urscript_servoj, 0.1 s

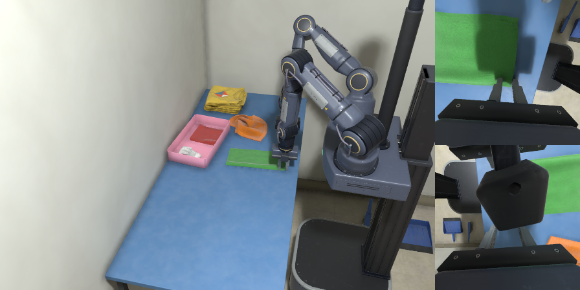R joints 17 55 19 124 -87 30 -14, 346 -140 63, -1 10 -100, 100 9 0, 46. L joints -38 72 -13 113 -16 1 -35, 337 -6 14, 3 -9 -100, -99 -10 -2, 21. Torso joints 591. Base. Camera 223 1352 1159, 24 -76 -60, -96 -27 -3
servoj([0.2896, 0.9556, 0.3402, 2.1666, -1.5180, 0.5277, -0.2497]) # right
rq_move(148) # right
servoj([-0.6561, 1.2631, -0.2329, 1.9761, -0.2856, 0.0261, -0.6173]) # left
rq_move(206) # left
set_torso([0.591])
set_base([0.000, 0.000, 0.0000])

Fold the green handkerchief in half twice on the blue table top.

servoj([0.2898, 0.9551, 0.3409, 2.1661, -1.5155, 0.5283, -0.2521]) # right
servoj([-0.6439, 1.2679, -0.2300, 1.9660, -0.2899, 0.0301, -0.6219]) # left
rq_move(215) # left
